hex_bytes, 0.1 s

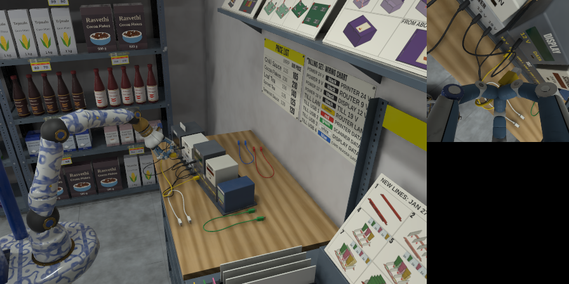R -221 773 1347, 51 85 10, 59 -26 -76, 0, tips 0 -7 134, 9 4 130, -4 6 135. Base. Camera 1790, -1 46 89, 100 2 0

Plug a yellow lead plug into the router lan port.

89C72787E82089B786FFF800800800800800800800800800800800800
